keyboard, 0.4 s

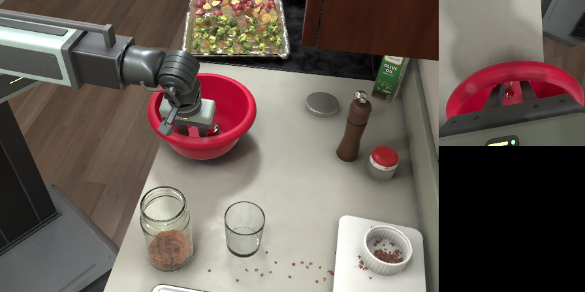R -61 752 756, 6 95 30, -97 -1 23, 34. Camera 821, 0 72 69, 100 0 0

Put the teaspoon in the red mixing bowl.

> r42
